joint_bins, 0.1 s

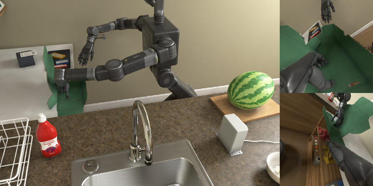R joints 52 65 -52 107 87 -61 -23, 450 -261 876, -1 -2 -100, 55 83 -2, 29, tips 55 103 74, 27 144 96, 4 150 106, -18 145 97, -40 123 85. L joints 83 15 -85 33 119 -70 -76, 632 111 857, 1 0 -100, -10 99 0, 57, tips 15 -11 124, 20 -81 125, 4 -84 125, -12 -85 121, -27 -87 109. Torso joints 271. Base. Camera 493 1382 1740, -21 -78 -59, -97 25 2

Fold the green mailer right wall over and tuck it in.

126 130 128 130 128 131 129 78 128 128 128 128 127 129 128 128 128 128 128 128 128 128 128 128 128 128 127 128 128 128 163 128 129 128 128 128 128 128 128 128 128 128 128 128 128 128 128 128 128 128
